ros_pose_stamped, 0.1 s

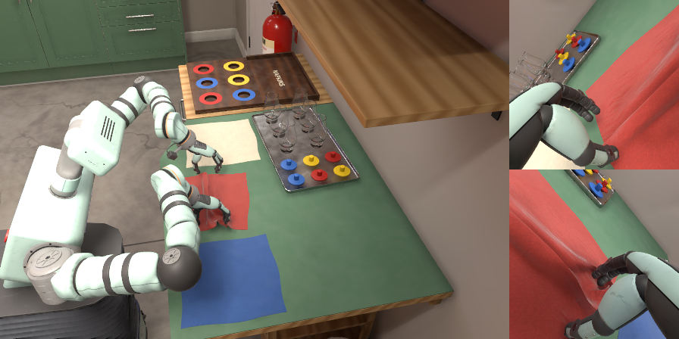R 532 -18 12, 1 0 -100, 100 0 1, 64, tips 13 2 105, 17 80 105, 4 78 105. L 539 174 38, 1 0 -100, -100 0 -1, 45, tips 12 -10 104, 18 -68 105, 3 -68 105. Base. Camera 521 -886 943, 12 75 -65, 99 -16 0
right_pose: {position: {x: 0.5320, y: -0.0185, z: 0.0121}, orientation: {x: 0.707, y: 0.707, z: 0.002, w: 0.002}}
right_gripper: {position: 0.0639}
right_thumb: {thumb_x: 0.0127, thumb_y: 0.0025, thumb_z: 0.1045}
right_index: {index_x: 0.0175, index_y: 0.0800, index_z: 0.1048}
right_middle: {middle_x: 0.0037, middle_y: 0.0780, middle_z: 0.1049}
left_pose: {position: {x: 0.5392, y: 0.1739, z: 0.0381}, orientation: {x: -0.707, y: 0.707, z: -0.002, w: 0.003}}
left_gripper: {position: 0.0453}
left_thumb: {thumb_x: 0.0121, thumb_y: -0.0104, thumb_z: 0.1042}
left_index: {index_x: 0.0182, index_y: -0.0682, index_z: 0.1053}
left_middle: {middle_x: 0.0032, middle_y: -0.0683, middle_z: 0.1055}
base: {forward: 0.0000, left: 0.0000, turn_left: 0.000}

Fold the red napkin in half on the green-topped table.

right_pose: {position: {x: 0.5314, y: -0.0185, z: 0.0087}, orientation: {x: 0.707, y: 0.707, z: 0.003, w: 0.003}}
right_gripper: {position: 0.0804}
right_thumb: {thumb_x: 0.0132, thumb_y: -0.0092, thumb_z: 0.1035}
right_index: {index_x: 0.0174, index_y: 0.0822, index_z: 0.1051}
right_middle: {middle_x: 0.0037, middle_y: 0.0860, middle_z: 0.1050}
left_pose: {position: {x: 0.5394, y: 0.1732, z: 0.0383}, orientation: {x: -0.707, y: 0.707, z: -0.002, w: 0.003}}
left_gripper: {position: 0.0480}
left_thumb: {thumb_x: 0.0131, thumb_y: -0.0084, thumb_z: 0.1042}
left_index: {index_x: 0.0181, index_y: -0.0684, index_z: 0.1053}
left_middle: {middle_x: 0.0032, middle_y: -0.0694, middle_z: 0.1055}
base: {forward: -0.0001, left: 0.0000, turn_left: 0.000}
